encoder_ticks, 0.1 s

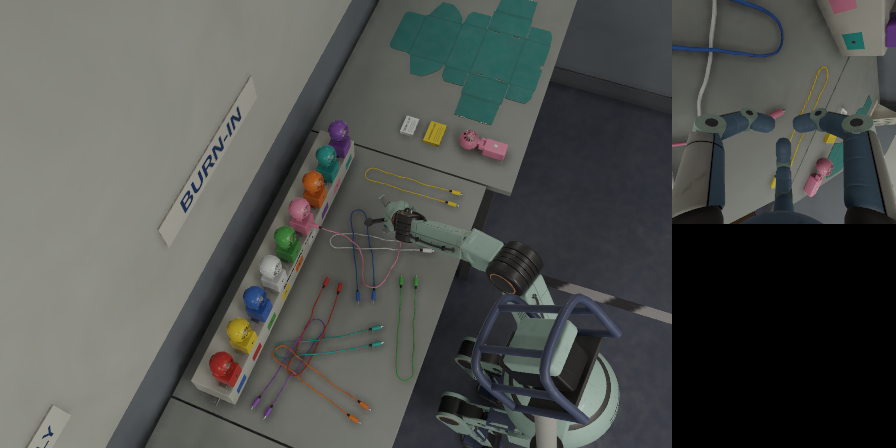R joints 17 7 105 -46 28 108, 528 -258 70, 39 -53 -75, -8 -83 55, 23, tips 0 -20 133, 17 10 133, -17 9 132. Torso joints 53. Base. Camera 211 709 1868, 22 -42 -88, -92 -40 -4
2247,2129,3248,1523,2367,3277,23,0,-20,133,17,10,133,-17,9,132,53,0,0,2048

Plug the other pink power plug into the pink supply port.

2254,2139,3245,1525,2366,3379,24,0,-20,133,18,10,132,-17,9,132,53,0,0,2048
